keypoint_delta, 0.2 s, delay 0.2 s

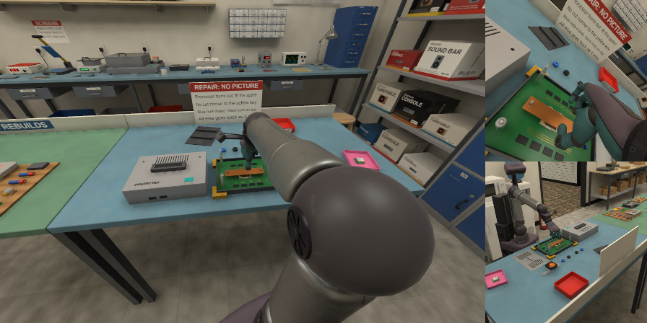R 12 417 539, 0 100 0, -12 0 99, 30, tips 16 16 107, 16 78 107, 6 44 74, -10 40 66, -21 39 60. Base. Head -24 37. Camera 1341, 0 60 80, 100 0 0

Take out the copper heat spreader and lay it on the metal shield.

R495517496500500494499500503t500500500i500500500m501500500r499500500l500500500 B500500500
